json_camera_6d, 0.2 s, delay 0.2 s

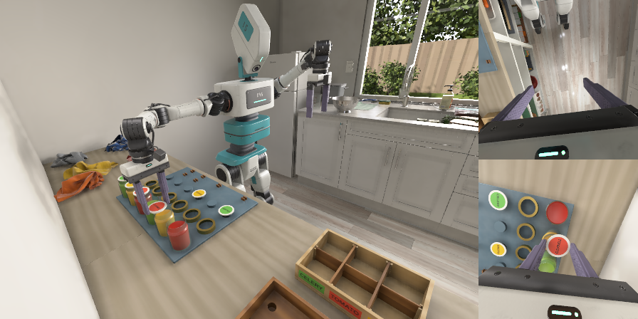R -272 149 714, 7 91 41, -66 35 -66, 61. L 357 -219 994, 7 91 41, 71 -34 62, 128. Base. Camera 1419, -7 -91 -42
{"right": {"position": [-0.272, 0.149, 0.714], "rotation": [0.744, 0.226, -0.629, -0.665, 0.350, -0.660], "gripper": 0.061}, "left": {"position": [0.357, -0.219, 0.994], "rotation": [-0.699, -0.253, 0.669, 0.711, -0.336, 0.617], "gripper": 0.128}, "base": [0.000, 0.000, 0.000]}

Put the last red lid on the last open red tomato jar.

{"right": {"position": [-0.263, 0.152, 0.709], "rotation": [0.744, 0.227, -0.628, -0.665, 0.350, -0.660], "gripper": 0.055}, "left": {"position": [0.357, -0.219, 0.994], "rotation": [-0.700, -0.252, 0.668, 0.711, -0.336, 0.618], "gripper": 0.128}, "base": [0.000, 0.000, 0.000]}
